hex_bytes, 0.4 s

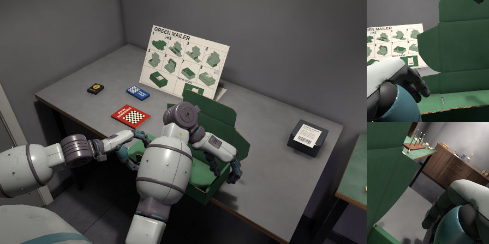R 147 783 640, 16 98 -8, 87 -18 -45, 27, tips 22 34 153, 30 81 154, 5 82 155. L -138 833 760, 58 81 5, -38 33 -87, 76, tips 21 -10 153, 30 -106 155, 6 -106 155. Base. Camera 900, 1 66 75, 100 -2 0

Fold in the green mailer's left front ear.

80F7FE802800800800C698008008008008008008008008008008008008008008005DC800800800800800800800800800800800800
